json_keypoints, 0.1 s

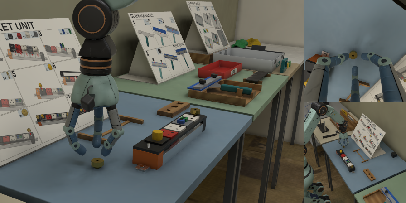R 444 135 845, 0 -1 -100, 100 -7 0, 36, tips 0 -26 146, 22 13 147, -23 13 147. Base. Camera 28 750 1145, 42 -87 -26, -89 -45 6
{"arm": {"points": [443.9, 136.4, 964.9, 416.0, 137.4, 844.8, 471.9, 133.4, 844.9], "thumb": [0.0, -25.9, 146.3], "index": [22.2, 12.6, 146.8], "middle": [-23.0, 12.9, 146.9]}, "base": [0.0, 0.0, 0.000]}

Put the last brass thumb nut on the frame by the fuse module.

{"arm": {"points": [440.5, 134.5, 957.9, 413.0, 135.9, 837.8, 468.6, 131.7, 838.0], "thumb": [0.0, -25.3, 146.4], "index": [23.0, 13.0, 145.9], "middle": [-23.0, 12.6, 147.1]}}
